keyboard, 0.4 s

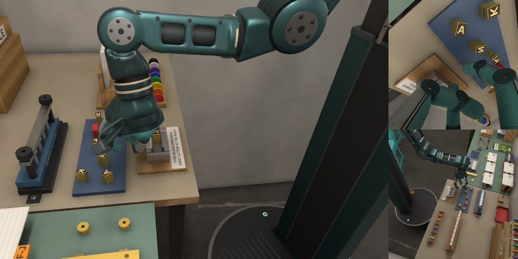R -105 418 459, -19 94 27, -53 -33 78, 35, tips 0 29 106, 21 12 153, -21 12 153. Base. Camera 487, 4 62 78, 100 -6 0

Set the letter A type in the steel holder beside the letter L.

> a29 f5 s42 k1 q16 l1 x1
